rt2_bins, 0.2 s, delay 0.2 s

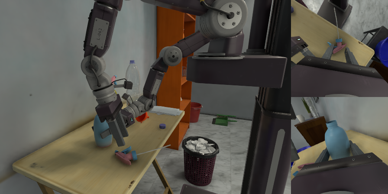R 482 267 66, 41 87 -26, 91 -42 0, 69. L 336 315 93, -24 -15 -96, -32 95 -7, 44. Camera 32 766 388, 41 -87 -27, -91 -42 -1

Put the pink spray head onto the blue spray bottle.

0 128 128 128 128 128 128 110 121 123 111 129 132 145 153
